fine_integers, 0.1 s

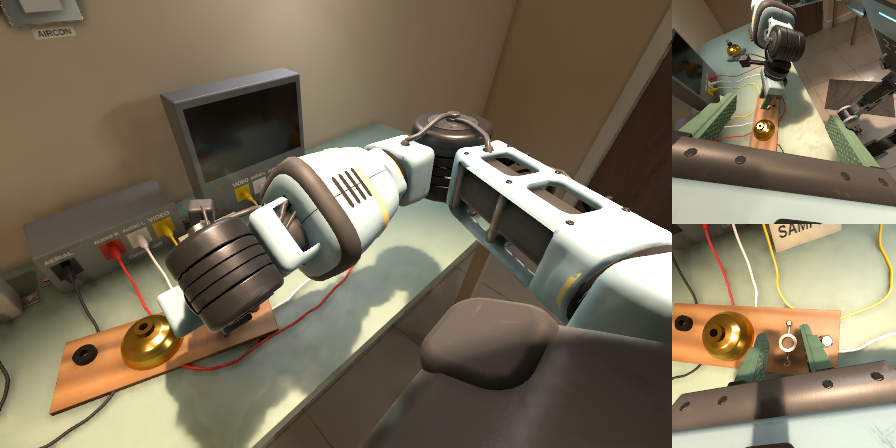R 511 -136 856, 59 -6 -80, -11 -99 0, 39. L 453 90 1083, -17 -85 -51, -81 41 -42, 110. Base. Camera 203 -61 1220, 54 -55 -64, -72 -70 0
51086,-13612,85632,29475,-1549,9731,3895,45269,9004,108281,9713,-20974,10689,11000,0,0,0

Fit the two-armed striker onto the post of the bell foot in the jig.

51078,-13612,83517,29474,-1570,9737,3895,45268,9011,108284,9713,-20973,10690,11000,0,-1,0
